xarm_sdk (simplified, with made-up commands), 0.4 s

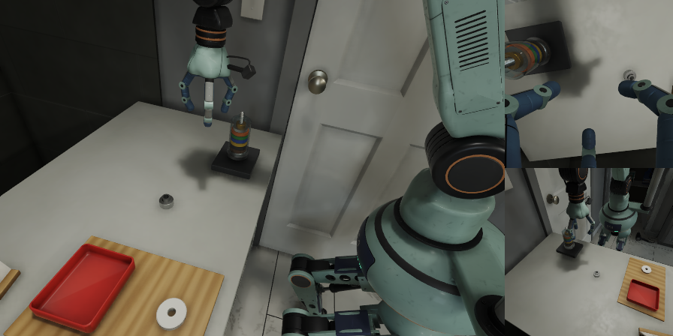R 482 -56 222, 1 1 -100, 63 78 1, 76, tips 0 -45 146, 40 23 146, -40 23 146. Base. Camera 282 487 521, 11 -78 -62, -96 -23 13
arm.set_servo_cartesian([482.4, -56.3, 221.7, 179.4, 0.0, 141.0])
arm.set_gripper_position(454)
arm.move_thumb(0.0, -45.2, 146.2)
arm.move_index(40.2, 23.2, 146.2)
arm.move_middle(-40.0, 22.9, 146.3)
base.move(0.0, 0.0, 0.0)

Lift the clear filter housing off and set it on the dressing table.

arm.set_servo_cartesian([438.3, -146.2, 221.0, 180.0, -0.3, 123.3])
arm.set_gripper_position(452)
arm.move_thumb(0.0, -45.3, 146.2)
arm.move_index(40.0, 23.0, 146.1)
arm.move_middle(-39.7, 22.8, 146.3)
base.move(-0.2, 0.0, 0.0)
